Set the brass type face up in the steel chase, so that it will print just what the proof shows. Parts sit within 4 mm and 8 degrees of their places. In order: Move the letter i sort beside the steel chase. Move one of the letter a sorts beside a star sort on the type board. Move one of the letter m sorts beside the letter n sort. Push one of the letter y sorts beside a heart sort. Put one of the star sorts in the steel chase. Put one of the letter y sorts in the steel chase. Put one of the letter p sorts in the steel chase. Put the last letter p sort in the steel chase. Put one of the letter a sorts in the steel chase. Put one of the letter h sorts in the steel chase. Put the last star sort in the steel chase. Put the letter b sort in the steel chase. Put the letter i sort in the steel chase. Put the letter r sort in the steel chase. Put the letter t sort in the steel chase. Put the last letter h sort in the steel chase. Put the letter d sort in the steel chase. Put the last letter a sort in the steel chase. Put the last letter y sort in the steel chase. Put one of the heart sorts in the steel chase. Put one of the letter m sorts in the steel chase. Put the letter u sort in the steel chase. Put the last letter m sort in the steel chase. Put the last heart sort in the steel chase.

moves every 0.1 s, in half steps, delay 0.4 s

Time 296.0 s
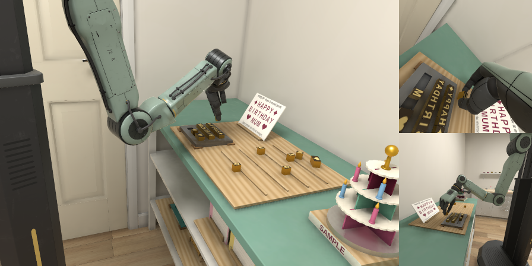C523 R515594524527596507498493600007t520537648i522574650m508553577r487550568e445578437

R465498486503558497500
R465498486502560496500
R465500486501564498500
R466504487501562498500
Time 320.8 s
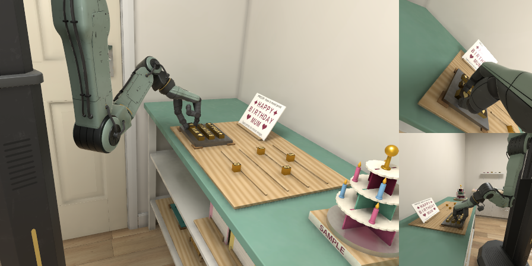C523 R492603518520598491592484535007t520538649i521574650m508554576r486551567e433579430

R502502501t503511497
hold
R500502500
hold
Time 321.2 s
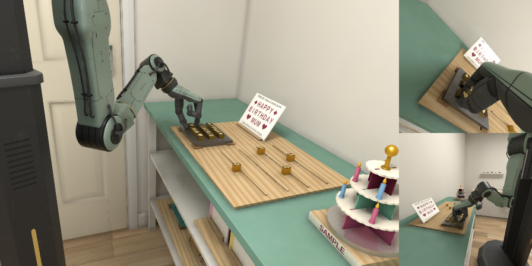C523 R492603519514598489593491535006t519539648i521575650m508554576r486551567e434579433

R500500500500500500500
hold
hold
hold
hold
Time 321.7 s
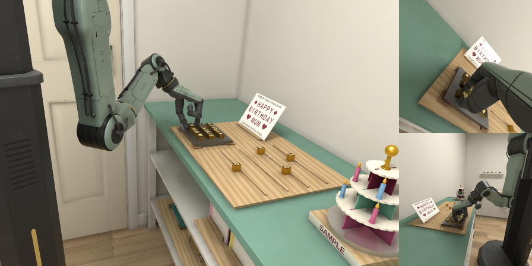C523 R492603518513598488593492535006t520539648i521575650m508554576r486551567e434579434

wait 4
Rt501505499i500495499
R498502499t500499500i500501500
hold
hold
R500502500t500498500i500500499
Rt500497500
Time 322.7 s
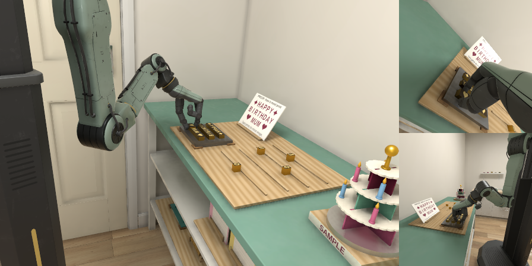C523 R492603518513598488593491535007t519539648i521576650m508554576r486551567e434579433

Rt501496500i500501499
Ri500501500
Rt501496501
R498500499t500496501i499501501m500498514r500497513
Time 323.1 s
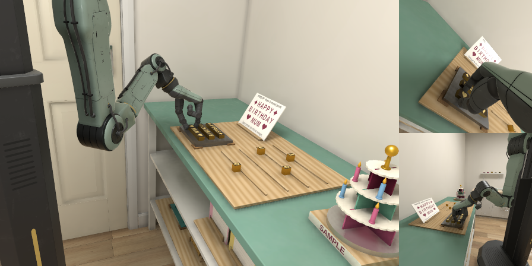C523 R492603518513598488593491535008t519538648i521578650m508554576r486551567e434579433

Rt500500501i499500500
R500500500t500506499i500494499m500499509r500499508
Rt500498500i500499500m499500503r500500503
Rm499501501
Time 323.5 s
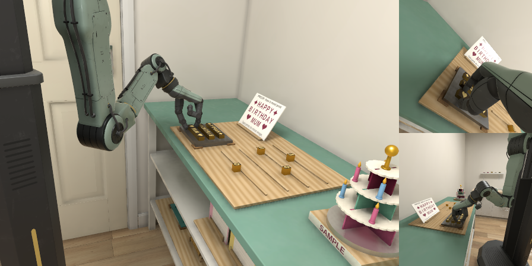C523 R492603518513598488593491535011t520536648i521579650m508553578r486550569e434579433

Rt500495501
Rt500495501i500502500
Rt500495501
R500500500
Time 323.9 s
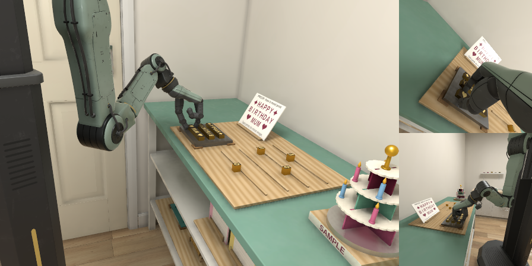C523 R492603518513598488593491535010t519536648i521578650m508552589r486548579e434579433

hold
R500500500
Rt501498500
hold
R500494500t501499500
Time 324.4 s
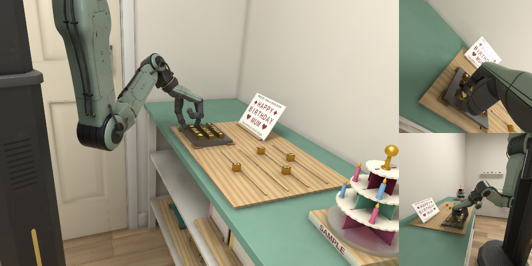C523 R492603518513598488593491535015t519532649i521579650m507553590r486548580e434579433

R500486500t501500500
R500470500t500502500
R500456500502500501500t499501500i499501500
R499438497506498505500t500497500i499505500
R496422494509498513500t500495500i499506500
R496426494512498516500
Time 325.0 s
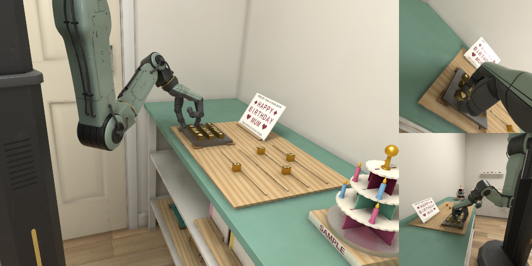C523 R492602518514598488593491535017t520530649i521579650m507553590r486548580e434579434

R498442495511498514500
R497460497508500510500
R498476499504500506500
R500488500501500503500
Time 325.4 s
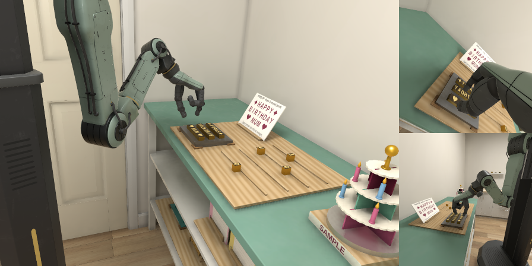C523 R491586518507600494593495536021t520528649i520584650m507553590r486548580e437578440

hold
hold
hold
hold
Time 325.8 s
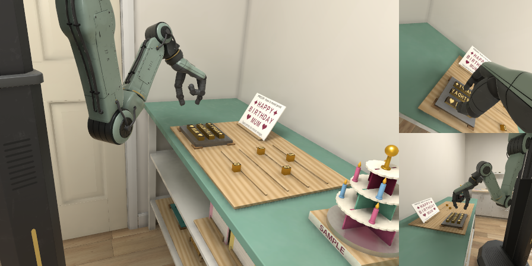C523 R490579518501600500593499536023t520527649i520585650m507553590r486548580e439578443

hold
hold
hold
hold
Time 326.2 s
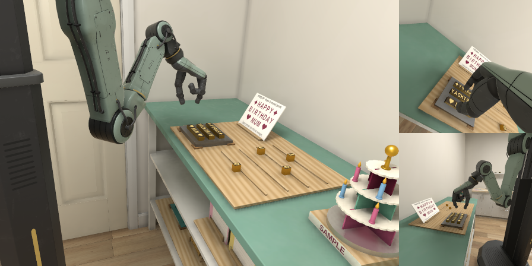C523 R490578517501600500593500536023t520527649i520585650m507553590r486548580e439578443

hold
hold
hold
hold
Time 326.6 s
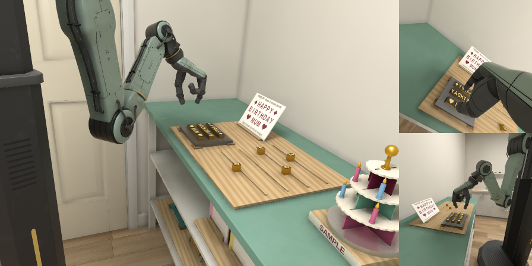C523 R490578517501600500593500536023t520527649i520585650m507553590r486548580e439578443

done
